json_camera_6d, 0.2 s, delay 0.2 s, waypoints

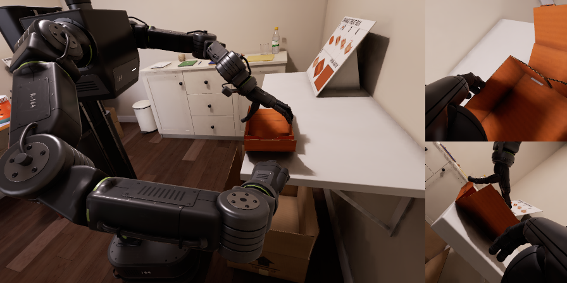R 126 99 445, 45 45 78, 23 -89 38, 42, tips 13 12 105, 20 66 105, 5 66 106, -8 34 56, -18 33 50. L 165 -54 631, 16 85 51, -92 -6 39, 81, tips 13 31 89, 18 -110 89, 4 -110 91, -11 -111 87, -26 -105 70. Base. Camera 1169, -13 -84 -52
{"right": {"position": [0.126, 0.099, 0.445], "rotation": [-0.864, -0.009, 0.503, 0.232, -0.894, 0.382], "gripper": 0.042, "thumb": [0.013, 0.012, 0.105], "index": [0.020, 0.066, 0.105], "middle": [0.005, 0.066, 0.106], "ring": [-0.008, 0.034, 0.056], "little": [-0.018, 0.033, 0.050]}, "left": {"position": [0.165, -0.054, 0.631], "rotation": [-0.365, 0.527, -0.768, -0.917, -0.060, 0.395], "gripper": 0.081, "thumb": [0.013, 0.031, 0.089], "index": [0.018, -0.110, 0.089], "middle": [0.004, -0.110, 0.091], "ring": [-0.011, -0.111, 0.087], "little": [-0.026, -0.105, 0.070]}, "base": [0.000, 0.000, 0.000]}

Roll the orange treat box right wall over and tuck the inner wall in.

{"right": {"position": [0.127, 0.105, 0.448], "rotation": [-0.864, -0.008, 0.503, 0.234, -0.891, 0.388], "gripper": 0.042, "thumb": [0.013, 0.011, 0.105], "index": [0.020, 0.066, 0.105], "middle": [0.005, 0.066, 0.106], "ring": [-0.008, 0.034, 0.055], "little": [-0.017, 0.033, 0.049]}, "left": {"position": [0.165, -0.049, 0.634], "rotation": [-0.355, 0.527, -0.772, -0.925, -0.080, 0.371], "gripper": 0.081, "thumb": [0.014, 0.030, 0.089], "index": [0.018, -0.109, 0.090], "middle": [0.005, -0.098, 0.097], "ring": [-0.011, -0.111, 0.087], "little": [-0.026, -0.105, 0.070]}, "base": [0.000, 0.000, 0.001]}
